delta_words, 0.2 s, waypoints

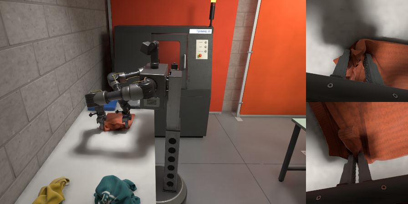R -222 900 1590, 0 99 17, 10 -17 98, 7. L -433 902 1583, 1 98 18, 10 -18 98, 30. Base. Camera 934, 0 39 92, 100 -1 0

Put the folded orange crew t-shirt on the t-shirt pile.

R right 0 close 2 L up 2 near 2 tipaway 0 open 26 B500500500
